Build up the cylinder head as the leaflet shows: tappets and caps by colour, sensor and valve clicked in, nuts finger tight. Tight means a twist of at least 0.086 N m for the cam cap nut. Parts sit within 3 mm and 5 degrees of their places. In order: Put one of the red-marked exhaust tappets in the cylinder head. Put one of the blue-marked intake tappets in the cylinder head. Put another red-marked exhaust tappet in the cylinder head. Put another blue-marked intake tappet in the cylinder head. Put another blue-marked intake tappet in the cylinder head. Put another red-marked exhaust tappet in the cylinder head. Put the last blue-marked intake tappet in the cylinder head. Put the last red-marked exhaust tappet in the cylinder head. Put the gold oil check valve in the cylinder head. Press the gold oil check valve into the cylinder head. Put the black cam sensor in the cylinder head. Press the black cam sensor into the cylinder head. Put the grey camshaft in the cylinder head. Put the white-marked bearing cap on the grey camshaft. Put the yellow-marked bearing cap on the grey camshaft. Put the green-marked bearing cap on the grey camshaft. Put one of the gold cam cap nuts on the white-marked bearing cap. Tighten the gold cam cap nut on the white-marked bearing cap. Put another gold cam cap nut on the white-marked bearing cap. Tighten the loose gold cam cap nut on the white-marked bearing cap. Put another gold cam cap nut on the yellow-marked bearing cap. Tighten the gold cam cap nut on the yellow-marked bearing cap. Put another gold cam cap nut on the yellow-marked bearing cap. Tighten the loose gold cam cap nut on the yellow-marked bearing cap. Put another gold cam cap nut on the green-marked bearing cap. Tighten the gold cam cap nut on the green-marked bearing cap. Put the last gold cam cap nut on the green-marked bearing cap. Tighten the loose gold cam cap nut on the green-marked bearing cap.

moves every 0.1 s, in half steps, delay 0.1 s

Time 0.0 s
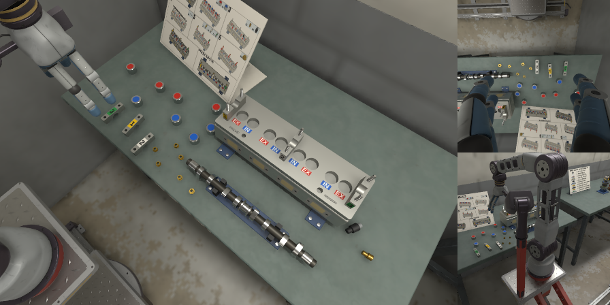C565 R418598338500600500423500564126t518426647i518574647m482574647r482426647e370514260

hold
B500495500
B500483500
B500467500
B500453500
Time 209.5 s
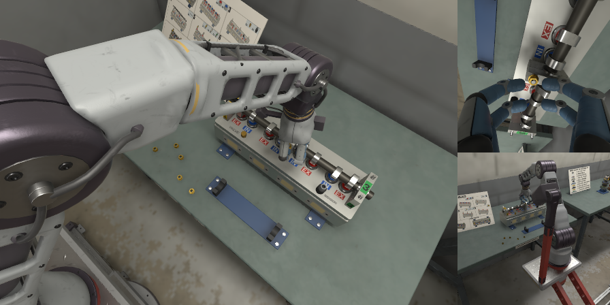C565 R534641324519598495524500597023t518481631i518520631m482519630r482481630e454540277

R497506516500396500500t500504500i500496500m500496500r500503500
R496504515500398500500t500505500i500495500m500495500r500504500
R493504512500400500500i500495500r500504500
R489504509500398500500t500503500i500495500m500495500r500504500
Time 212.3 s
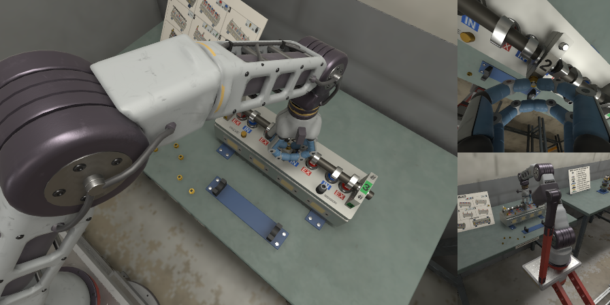C565 R528642320497598481599500483007t519489630i518512630m482504630r482494629e460547281

R487502510502622501500
R488502514502622501500t499521484i500468472m500471473r500528474
R492504516502622501500
R494504516502622501500t501522483i500468471m500470472r500529473
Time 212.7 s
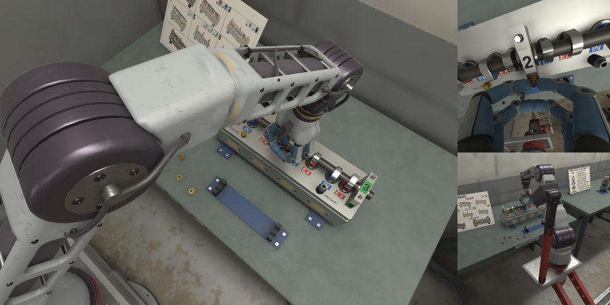C565 R525642323483598490550500414007t518489630i518512630m482504630r482494629e463548279

R499502517500620503500
R503502518500620503500
R507504516500622500500
R510504513500618500500t499519486i500471476m500473477r500527478
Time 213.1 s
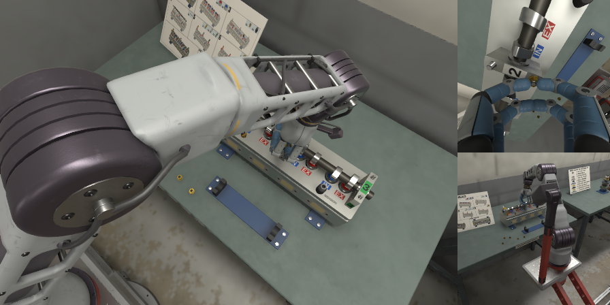C565 R524642327481598507466500406007t519489630i518512630m482504630r482494629e462547276

R509504508502582501500t499509495i500486492m500487492r500513492
R503504503502536501500t501500500i500499500m500499500r500501500
Rt501499500i500501500m500501500r500499500
hold
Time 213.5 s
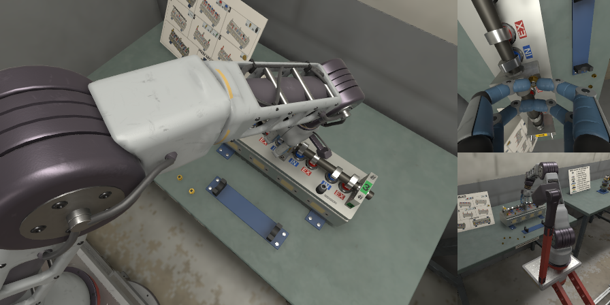C565 R526642329488598516419500441007t519488630i518512631m482505630r482494630e460544274

Rt500499500i500501500m500500499r500500499
R500502500t500498500i500503500m500501499r500499499
Rt500494500i500507500m500506500r500494500
Rt500490501i500509500m500512500r500489500
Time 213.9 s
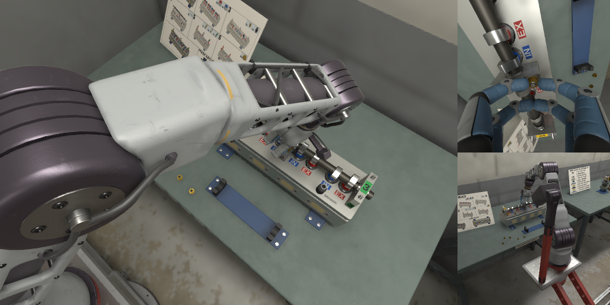C565 R526643329488598516419500441013t519485630i518514631m482507630r482491630e460544274

Rt499493500i500505500m500512501r500490501
Rt499499500i500501500
Rt499503500
Rm500501500
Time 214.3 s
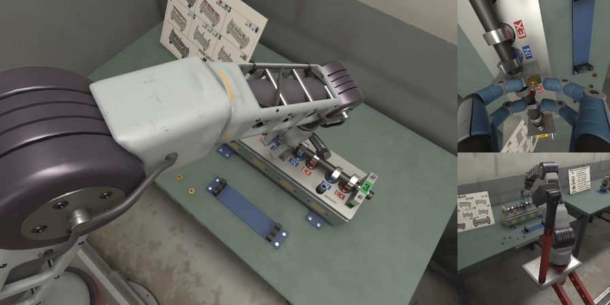C565 R526643329488598516419500441026t518479631i518520631m482519631r482481631e461544274

hold
hold
R494498495500450500500
R491496489500402500500
R492494485500382500500
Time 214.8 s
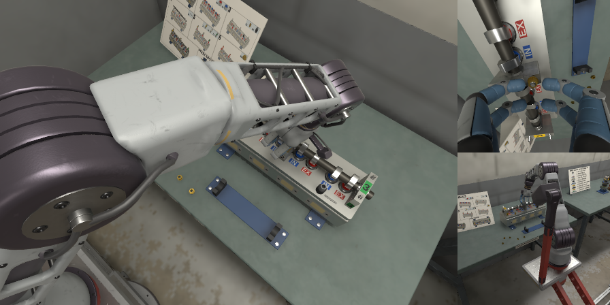C565 R526642329486598515427500431023t518481631i518520631m482519631r482481631e461544274

R493494484500380500500
R497494482500380500500
R501496483500380500500
R507496482500380500500
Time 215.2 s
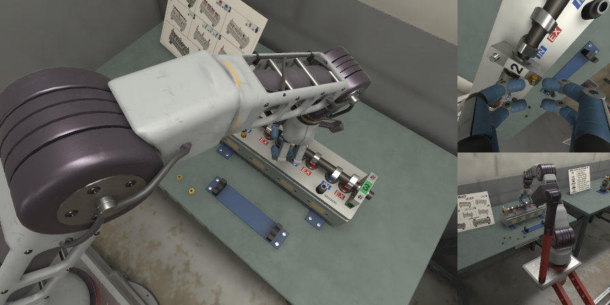C565 R524641325480598499506500400023t518481631i518520631m482519631r482481631e463548278

R509500486498380499500
R512500486498380499500
R515500489500380500500
R516500493500380500500
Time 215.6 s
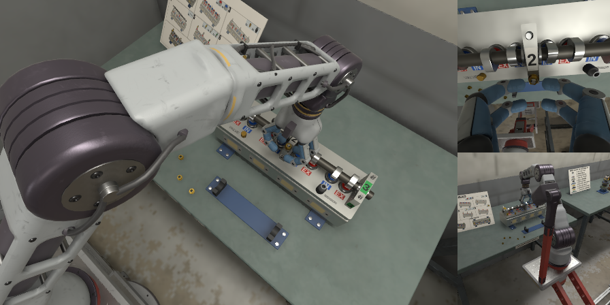C565 R526641321488598484580500441023t518481631i518520631m482519631r482481631e461548280

R517498499500380500500
R517498501500380500500
R517502504500380500500
R514500509500380500500
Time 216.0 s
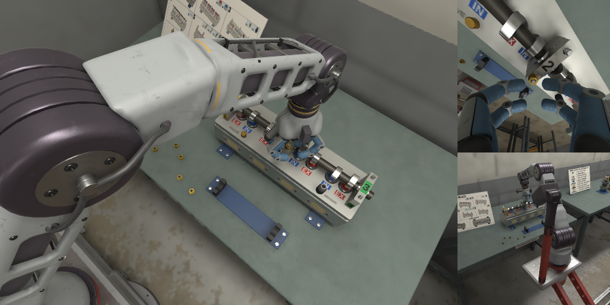C565 R530641320504598481597500524023t518481631i518520631m482519631r482481631e458545280

R513500513500380500500
R511500515501382498500
R508500515501386498500
R503500515500390500500
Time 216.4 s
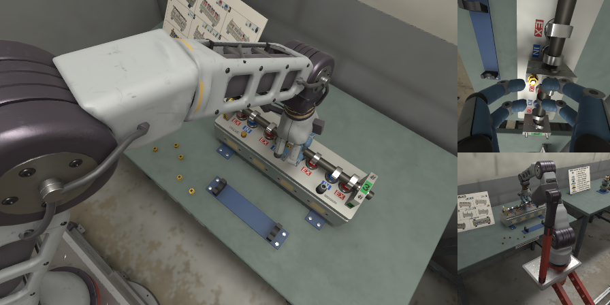C565 R534641323517598491544500590023t518481631i518520631m482519631r482481631e454541278

R500502516500394500500m500499500
R497504513500396500500t500504500i500496500m500496500r500504500
R494506513500398500500t500505500i500495500m500495500r500505500
R493504512500398500500i500495500m500495500r500505500
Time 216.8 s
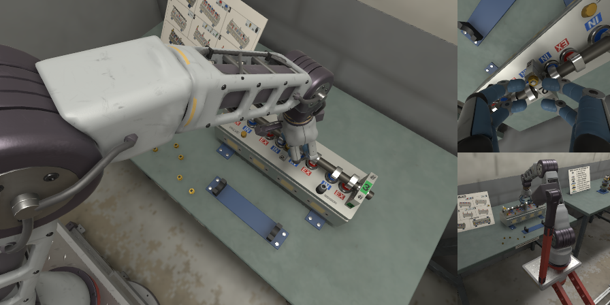C565 R534642327518598506468500595021t518482631i518519631m482518631r482481631e453539275

R491504511500398500500t500503500i500495500m500495500r500505500
R489504509501400498500t500503500i500495500m500495500r500505500
R492504506501434498500t500503500i500495500m500495500r500505500
R497502503500472500500t500499500i500501500m500495500r500505500
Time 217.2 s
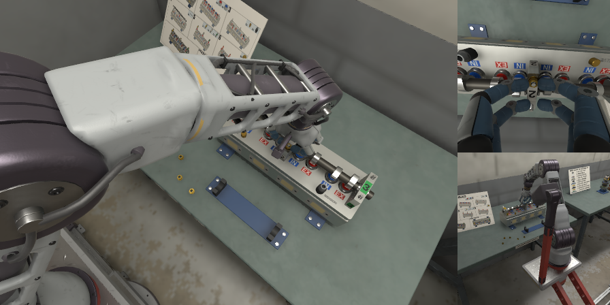C565 R531642330510598517413500549010t518487631i518513631m482512631r482488631e455539273

Ri500501500m500495500r500505500
Rm500495500r500505500
Rt500504498i500493497m500495497r500504497
R500500500500506500500t500505498m500495496r500504496
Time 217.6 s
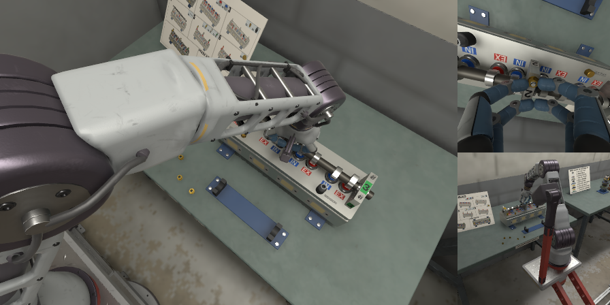C565 R531643330507598518407500538012t518486631i518514631m482507631r482493631e456540273

R504500495500538500500t500506497i500490496m500494495r500506495
R509500492500578500500t500507497m500494496
R511502491500598500500t500507496i500489495m500493496r500507496
R509502489500602500500t500508496i500488494r500508496
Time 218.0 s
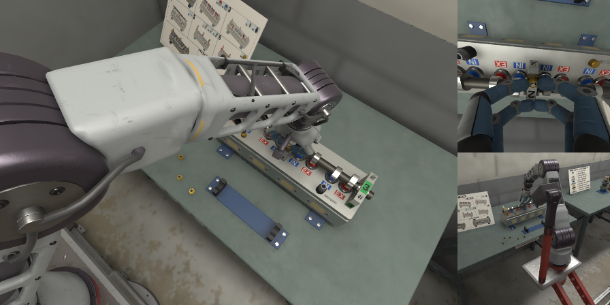C565 R532643329512598515421500562010t518487631i518513631m482505630r482494629e455539273

R507502485500602500500t501508495i500487493m500492495r500509495
R504502485500602500500
R503502484500604500500t500509495i500485492m500490494r500510494
R499502483500608500500
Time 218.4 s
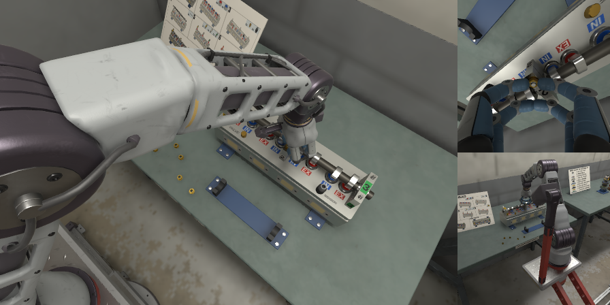C565 R534643326519598503484500599010t519487631i518513631m482505630r482494629e454539275

R496502483500612500500t500510494i500484491m500489493r500512493
R492502485500616500500t500511493i500483490m500488492
R489502485500620500500i500482489m500487492r500512492
R486502488500622500500
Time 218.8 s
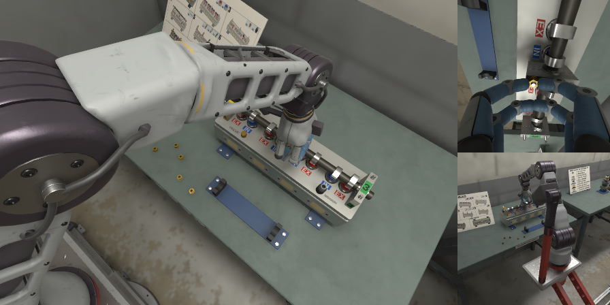C565 R533643322516598488560500580010t518487631i518514631m482505629r482494629e455542278

R484502492500620500500t500512492i500481488m500486490r500514491
R483502496499620502500t500513492i500480488m500485490
R483502499499620502500i500479487r500515490
R482502503500622500500t501514491i500478486m500484489r500516489
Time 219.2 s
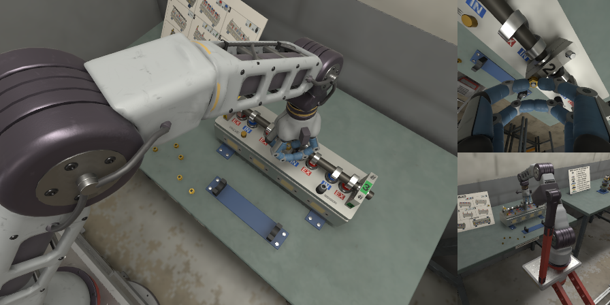C565 R529643321501598480600500505010t518487631i518513631m482505629r482494629e459546281

R482502506500622500500
R487502510502620501500t500515490i500477484m500483487r500517488
R488502514502620501500
R493502515502620501500t500516489i500476483m500481486r500518487
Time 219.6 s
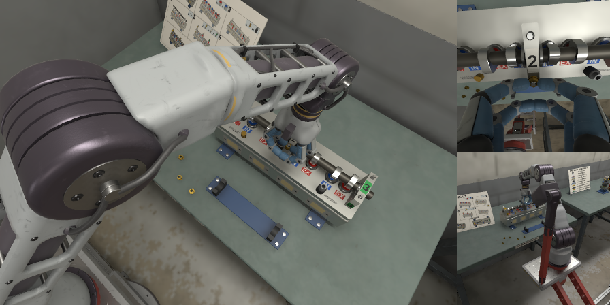C565 R526643322486598487567500426010t519487631i518513632m482505629r482495629e462549280

R494502516502622501500
R499502517500622500500t500517488i500474482m500480485r500520486
R503502518500620500500
R507502516502620501500t500518487i500473480m500479483r500521484
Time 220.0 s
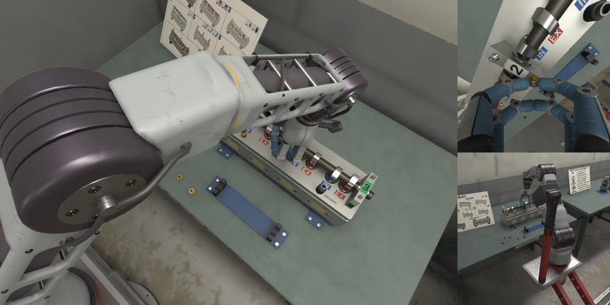C565 R524643326481598503486500401010t519487631i518513632m482505629r482495629e463547277

R510502513502618501500t500516489i500476483m500481486r500518486
R508502509502582501500t500507496i500489494m500491495r500509495
R503502503502536501500t499500500i500499500m500499500r500501500
Rt500499500i500501500m500501500r500499500
